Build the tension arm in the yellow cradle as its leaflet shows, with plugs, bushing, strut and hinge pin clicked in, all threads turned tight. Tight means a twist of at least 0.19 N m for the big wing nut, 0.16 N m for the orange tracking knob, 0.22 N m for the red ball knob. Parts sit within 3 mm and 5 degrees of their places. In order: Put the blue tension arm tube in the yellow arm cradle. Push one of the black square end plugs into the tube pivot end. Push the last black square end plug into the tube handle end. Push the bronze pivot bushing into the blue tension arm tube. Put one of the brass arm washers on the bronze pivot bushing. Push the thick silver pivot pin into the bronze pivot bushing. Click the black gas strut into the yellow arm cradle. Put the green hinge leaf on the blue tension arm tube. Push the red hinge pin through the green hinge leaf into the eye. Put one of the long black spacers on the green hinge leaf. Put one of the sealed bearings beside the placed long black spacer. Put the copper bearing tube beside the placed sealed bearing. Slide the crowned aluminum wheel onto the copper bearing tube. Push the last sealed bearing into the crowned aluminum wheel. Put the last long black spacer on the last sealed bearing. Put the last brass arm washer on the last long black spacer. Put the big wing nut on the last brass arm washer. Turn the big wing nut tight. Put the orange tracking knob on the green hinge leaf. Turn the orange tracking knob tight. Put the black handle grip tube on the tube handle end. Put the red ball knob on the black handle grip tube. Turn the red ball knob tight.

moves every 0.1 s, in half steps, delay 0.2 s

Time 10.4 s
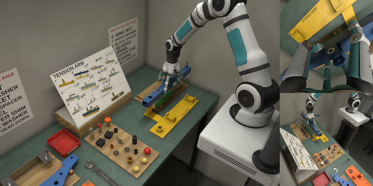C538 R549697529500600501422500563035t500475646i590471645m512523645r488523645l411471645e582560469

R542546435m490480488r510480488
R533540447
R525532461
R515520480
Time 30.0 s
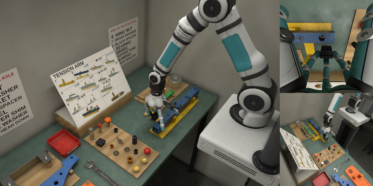C538 R523708475500600500400500505094t500381627i617462625m515520652r487517647l476490652e565556448

R500498485501448498500
R500498480501432498500
R499500476501420498500
R498500473501416498500
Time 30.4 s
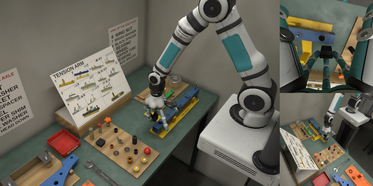C538 R523708473501600500402501481094t500381627i617462625m515520652r488517647l476490652e565556447

R498502473501414498500
R498506473501412498500
R500510474499414497500
R499514476499420497500
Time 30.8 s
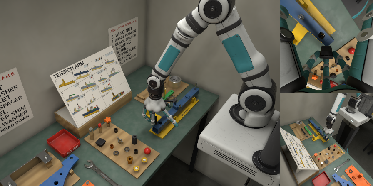C538 R522708467502600502432502426094t500381627i617462625m515520652r488517647l476490652e564556444

R500524480499434497500
R500534485498450499500
R501540492500472500500
R503542497
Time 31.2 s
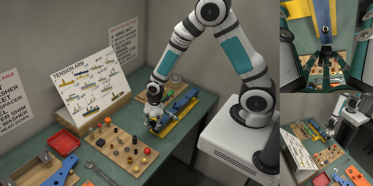C538 R521712462503600502486503401094t500381627i617462625m515520652r488517647l476490652e560558442

R503534499
R504524502
R504510502
R504502500
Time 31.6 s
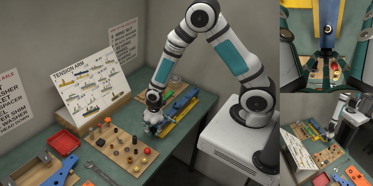C538 R521721461503600503499503400094t500381627i617462625m515520652r488517647l476490652e553564444

R503498499
hold
hold
hold
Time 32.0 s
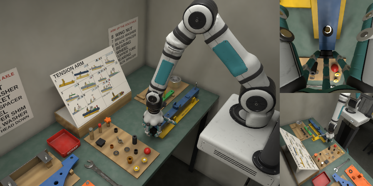C538 R521723461503600503498503400094t500381627i617462625m515520652r488517647l476490652e552565445

hold
R507498503
R510498506
R511498509
R511498511
R511498511
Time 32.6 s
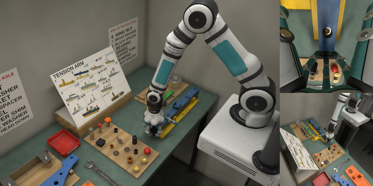C538 R522723462503600503498503400094t500381627i617462625m515520652r488517647l476490652e553564445

R509498510
R507498505
hold
hold
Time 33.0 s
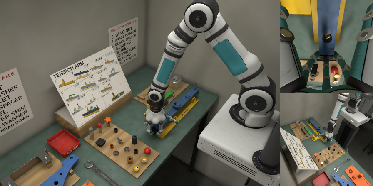C538 R524723464503600503498503400094t500381627i617462625m515520652r488517647l476490652e554564447

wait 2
R508498508
R512498514
R515498515
R515500515
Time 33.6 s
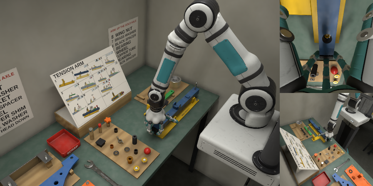C538 R524723464503600503498503400094t500381627i617462625m515520652r488517647l476490652e554564447

R515500515r501499499
R515498515m496488496r503497499
R512500514r507493497
Rr510489495
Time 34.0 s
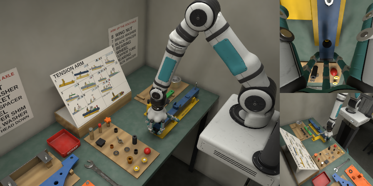C538 R526723467502600503498503400098t500381627i617462625m512525652r485520648l474494653e555564449

Rm494490496l508502497
R507502505
R503502499
R497502492
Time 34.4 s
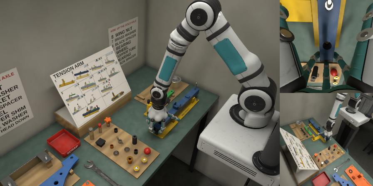C538 R527722468502600502498502400101t500381627i617462625m514523652r483524649l475493652e556564450

R496500490
R495500491
hold
R499498497m490496497l505507498
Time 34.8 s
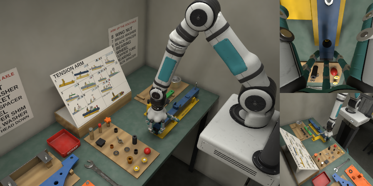C538 R526723466502600503498503400095t500381627i617462625m517519652r487518648l478489652e555564448

R501498498m489496497r506494497
Rm489497497
Rm504507500r496506500l493498500
Rm503507499l492499500
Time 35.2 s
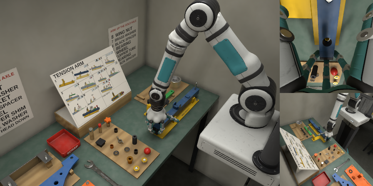C538 R525723466503600503498503400093t500381627i617462625m518518652r489516647l478488652e554564448

Rm503507499r495506499l492500500
Rm503507499r495507500l492500499
Rm503507499r497504500l492499499
Rm503507498l492499499
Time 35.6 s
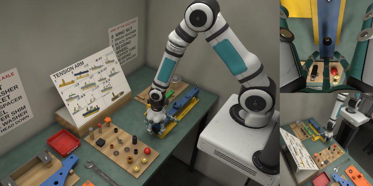C538 R525723465503600503498503400103t500381627i617462625m521525651r484522646l471488652e554564448

Rl493499498
Rm501502498
Rm500500498l499500498
Rl501501498
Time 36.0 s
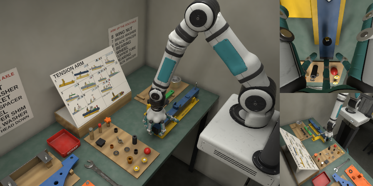C538 R525723465503600503498503400110t500381627i617462625m523532649r482525647l462487649e554564448

Rl502501498
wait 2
R502486501
R502470501
R504462500
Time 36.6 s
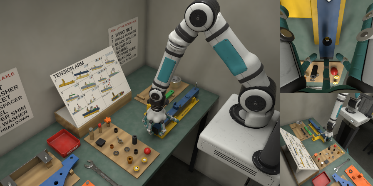C538 R525722465503600503498503400110t500381627i617462625m523531647r482525647l464488647e554564448

R504460500
R502468501
R502478501
hold
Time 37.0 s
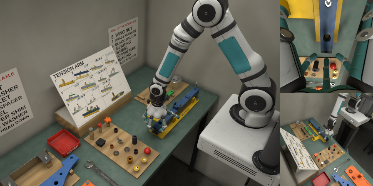C538 R525714465502600503498503400110t500381627i617462625m523531647r482525647l464488647e559559445

hold
hold
Rt500506506i497501503m498499500r494508500l501501500
Rt500521516i486505513
